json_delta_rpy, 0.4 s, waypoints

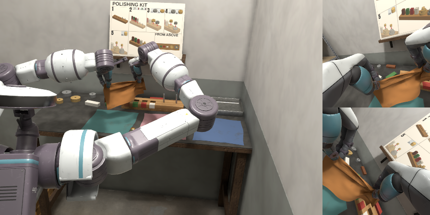R 856 -390 1011, 27 -9 -96, 86 46 20, 0, tips 20 45 154, 26 64 155, 6 64 154. L 785 -230 1007, 30 -13 -94, -86 -47 -21, 0, tips 21 -51 152, 29 -68 155, 6 -72 152. Base. Camera -729 -361 1582, 90 -9 -43, -9 -100 3

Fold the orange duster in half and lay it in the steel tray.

{"right": {"position": {"x": -0.1, "y": 0.0, "z": 0.1}, "thumb": {"thumb_x": 4.0, "thumb_y": 26.5, "thumb_z": -8.9}, "index": {"index_x": 1.9, "index_y": -18.3, "index_z": -6.6}, "middle": {"middle_x": 0.5, "middle_y": -6.8, "middle_z": -3.4}}, "left": {"position": {"x": 0.1, "y": 0.1, "z": 0.0}, "thumb": {"thumb_x": 2.7, "thumb_y": -17.6, "thumb_z": -6.9}, "index": {"index_x": -0.4, "index_y": 14.6, "index_z": -6.2}, "middle": {"middle_x": 0.1, "middle_y": 1.5, "middle_z": -0.6}}}
